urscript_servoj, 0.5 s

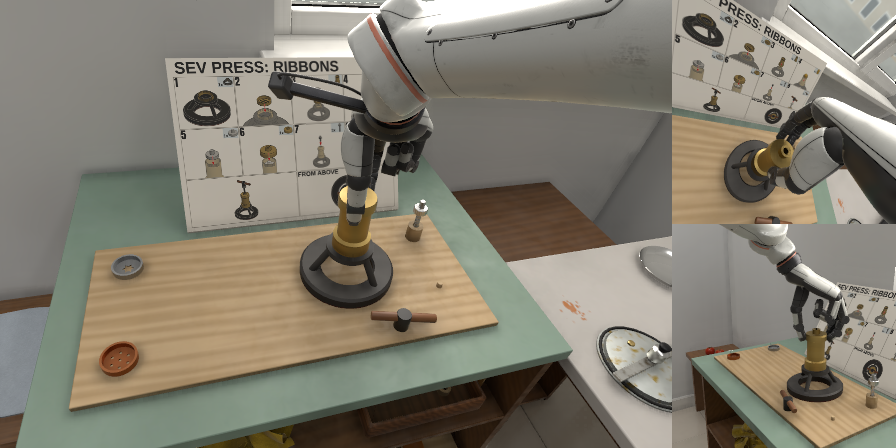R joints 7 27 86 -40 43 37, 763 -134 173, 0 1 -100, 80 -60 -1, 51, tips 22 28 177, 34 101 178, 9 101 178, -15 61 80, -31 60 72. Torso joints 456. Camera 343 163 559, 64 -40 -65, -46 -88 10
servoj([0.1263, 0.4711, 1.5072, -0.6941, 0.7570, 0.6451])
rq_move(159)
set_thumb([0.022, 0.028, 0.177])
set_index([0.034, 0.101, 0.178])
set_middle([0.009, 0.101, 0.178])
set_ring([-0.015, 0.061, 0.080])
set_little([-0.031, 0.060, 0.072])
set_torso([0.456])

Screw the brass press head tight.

servoj([0.0073, 0.6999, 1.1499, -1.1117, 1.5040, 1.1803])
rq_move(187)
set_thumb([0.023, 0.046, 0.173])
set_index([0.032, 0.090, 0.176])
set_middle([0.009, 0.092, 0.175])
set_ring([-0.015, 0.062, 0.079])
set_little([-0.030, 0.059, 0.072])
